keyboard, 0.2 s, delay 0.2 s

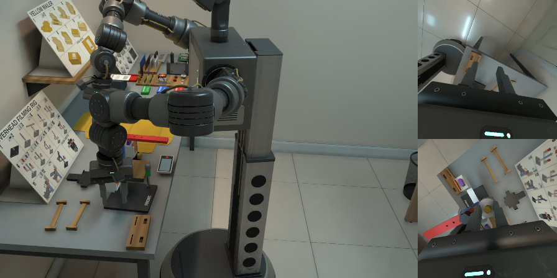R -350 683 1270, -9 97 -24, -93 0 37, 27. L -237 745 931, 0 100 0, -98 0 -20, 42. Base. Camera 1002, 2 50 86, 100 -4 0

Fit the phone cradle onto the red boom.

R> a12 r7 w15 i1 e5 z25
